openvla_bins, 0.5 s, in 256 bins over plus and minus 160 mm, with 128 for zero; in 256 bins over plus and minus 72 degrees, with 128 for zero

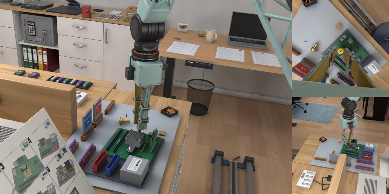R -20 85 1123, -7 89 45, 34 45 -83, 31. Base. Camera 682, 7 -89 -45

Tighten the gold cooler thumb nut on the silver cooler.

128 128 128 133 59 93 45 128 128 128
